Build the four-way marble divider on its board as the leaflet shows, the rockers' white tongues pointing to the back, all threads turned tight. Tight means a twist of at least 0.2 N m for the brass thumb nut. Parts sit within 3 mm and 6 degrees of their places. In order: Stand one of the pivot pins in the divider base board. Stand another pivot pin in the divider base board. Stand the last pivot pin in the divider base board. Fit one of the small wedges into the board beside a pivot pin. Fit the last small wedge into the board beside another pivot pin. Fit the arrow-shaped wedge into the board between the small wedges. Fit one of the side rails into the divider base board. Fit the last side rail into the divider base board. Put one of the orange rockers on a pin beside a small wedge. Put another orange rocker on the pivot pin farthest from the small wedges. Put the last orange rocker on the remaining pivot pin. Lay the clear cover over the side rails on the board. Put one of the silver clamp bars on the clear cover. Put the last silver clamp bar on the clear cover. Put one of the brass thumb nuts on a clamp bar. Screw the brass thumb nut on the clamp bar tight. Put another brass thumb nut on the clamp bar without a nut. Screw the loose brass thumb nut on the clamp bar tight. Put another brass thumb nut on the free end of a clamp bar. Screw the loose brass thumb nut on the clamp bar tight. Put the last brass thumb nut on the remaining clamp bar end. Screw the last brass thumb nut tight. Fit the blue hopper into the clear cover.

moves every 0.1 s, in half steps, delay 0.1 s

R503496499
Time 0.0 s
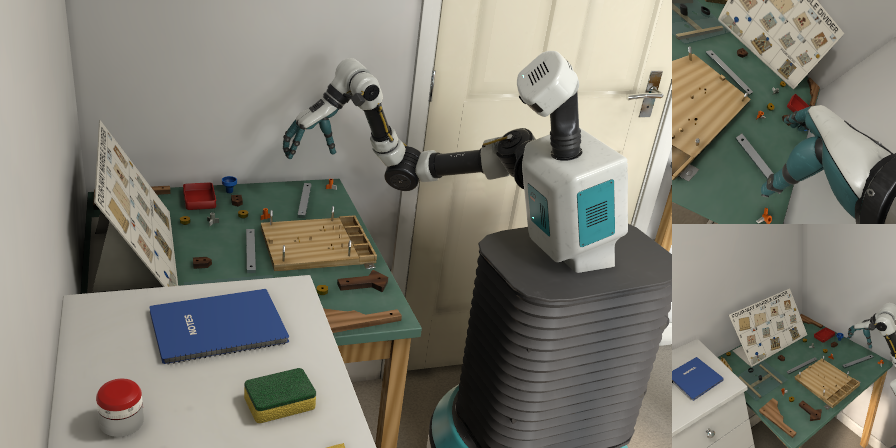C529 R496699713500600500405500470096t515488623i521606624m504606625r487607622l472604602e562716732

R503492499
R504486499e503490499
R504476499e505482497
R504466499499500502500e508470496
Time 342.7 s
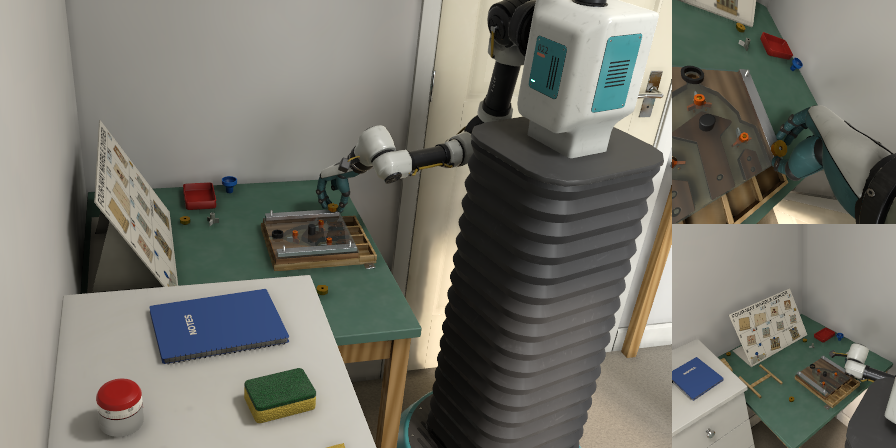C529 R511723686501600501414500551026t514525624i524567625m506566625r489543556l478542551e606677700

R501498496500374500500t501500500l501498503
R501496496498384499500r501497503l501498503
R501496496498396499500t501500500r500499505l500499505
R499496497498406499500
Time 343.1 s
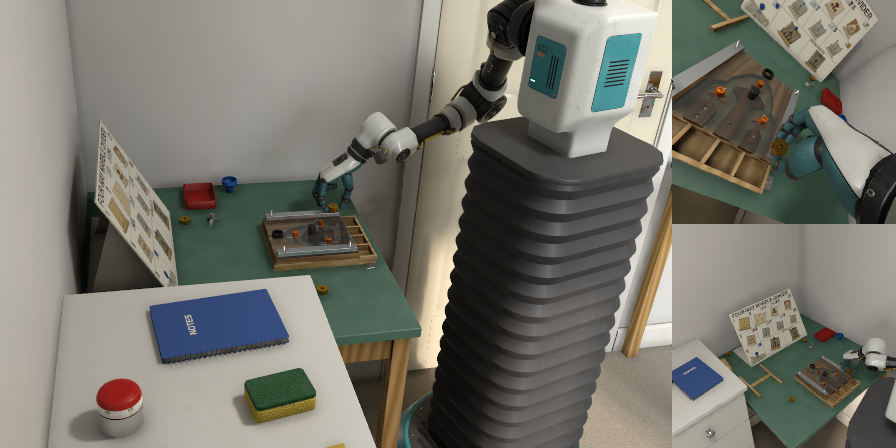C529 R512723686500600501404500471026t515526624i524567625m506567625r490540559l479540554e606663728

R499498497498416499500m501501500r500500504l500500503
R499496497498424499500l500500502
R498498499498426499500r500500502
R498498499500426500500r500500502l501500502
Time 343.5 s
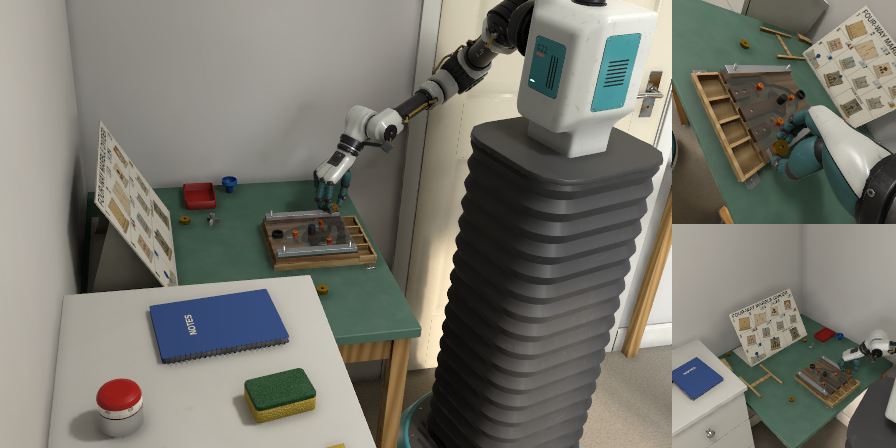C529 R512723686500600501435500424027t515526624i524567625m507568625r490540564l478539558e594648741

R499496497500426500500
R501496498501426498500
R499494497499418497500
R499496496499404497500
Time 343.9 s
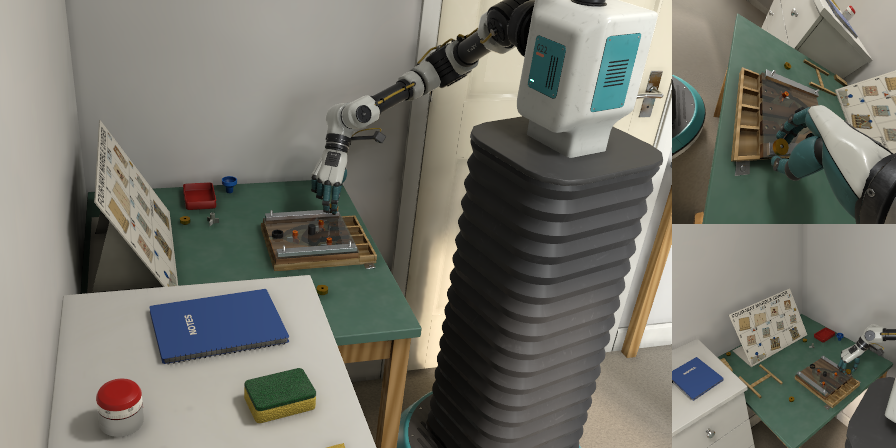C529 R512724687499600501480501402027t515526624i524567625m507568625r490540566l479539560e583645741

R499494496498402499500
R502494494499434497500
hold
R503496499501494498500
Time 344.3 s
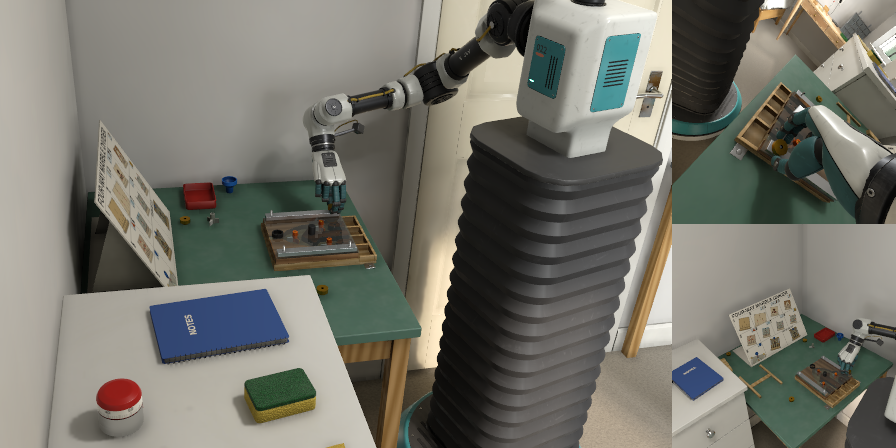C529 R511723686499600500532500405027t515526624i524567626m507568625r490540566l479539560e575654729

hold
hold
R501498498500502500500t500501500i500498500
R501498498500508500500t500505500i500495500m500496501
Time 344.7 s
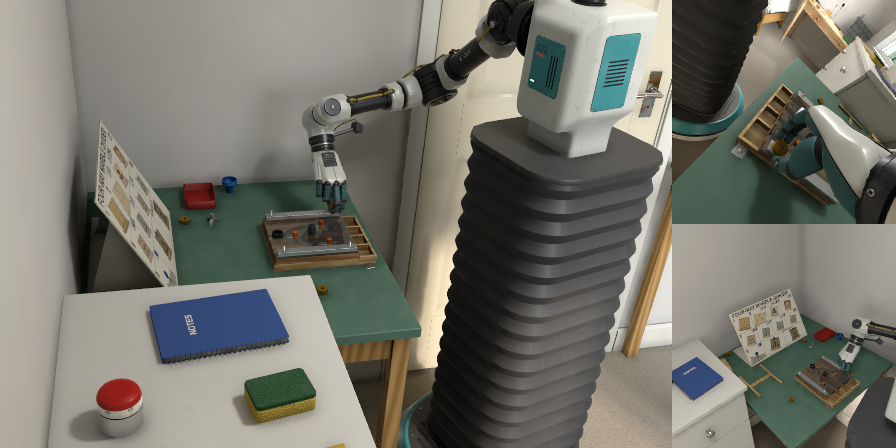C529 R511723686500600500533500406027t515526624i524567626m507568625r490540566l479539560e574654728

R501498498500520500500
R503498499500552500500t500504500m500496500
R503498499502584501500t501510497i499495498m499497498r500500499l500500499
R502498501502594501500t503520494i498490497m499493496r500500497l500500497
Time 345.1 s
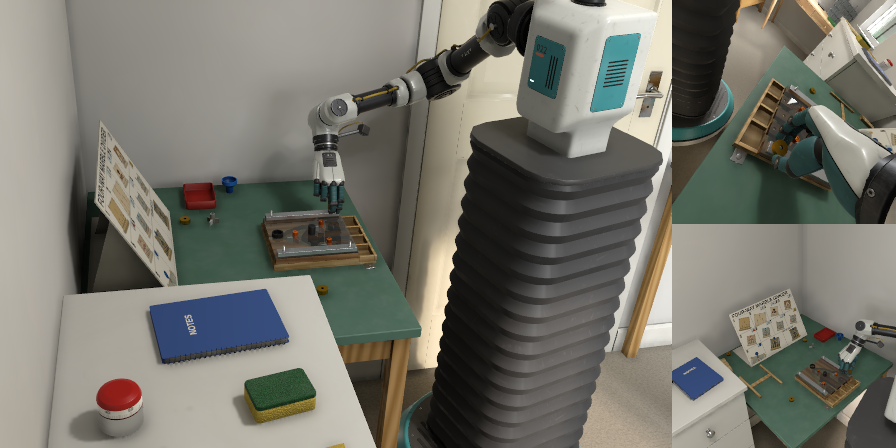C529 R511723686500600500509500400021t514529625i524564626m507565626r490540566l479539560e576652732

R500498500500586500500t503523492i498488496m499490495
R501498498499578502500t503519493r500500497l501500497
R499496497499574502500t503519493i498487496m500490496r500500497l501501498
R499496496499574502500t502512497i498490497m500493498l501501498
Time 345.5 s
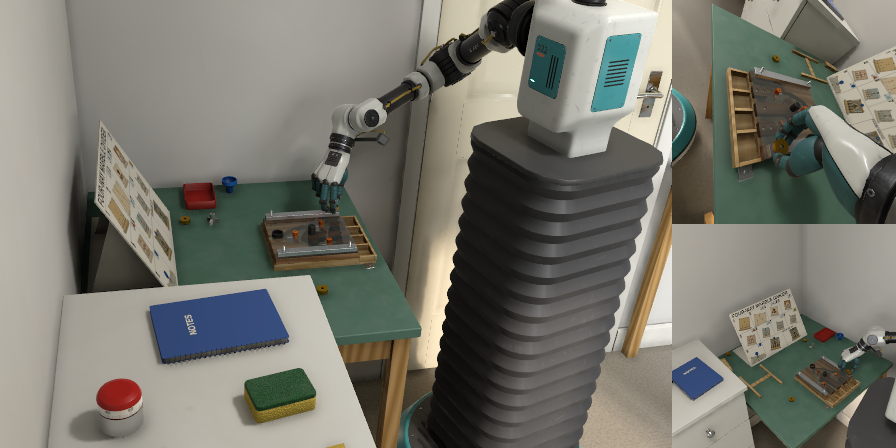C529 R512724686500600501453500412017t514532624i524564625m506564625r490540562l479539556e585644742

R499496496500574500500m500494498r500500497l500500498
R499496496500572500500l500500498
R499496497502580501500t502512497i498492498m500495499r500501497l500500498
R499498497502590501500t503511497i498493498m500496499l500501498
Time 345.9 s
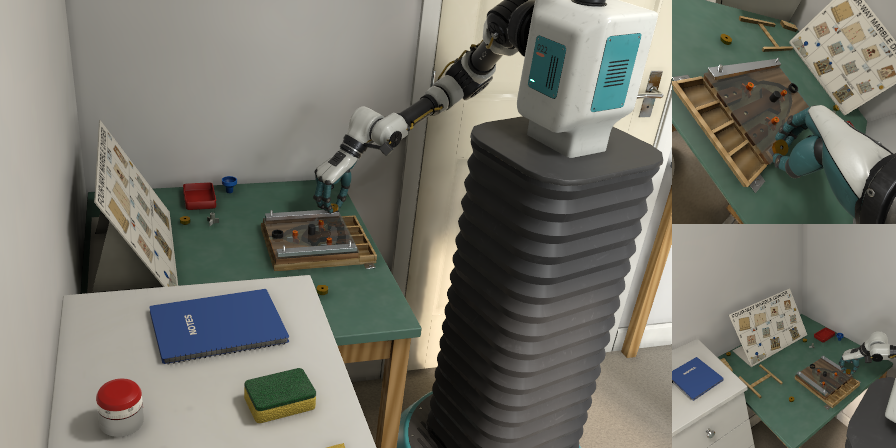C529 R512723686501600500416500445018t514530624i524563625m506564625r490540559l479540554e597651739

R499498497502604501500t502509497i499494498m500497499l500501498
R498498499502614501500r499501499
R498498499502624501500t502509498l500501499
R498496499502626501500t502512497i498493498m500496498r500501499
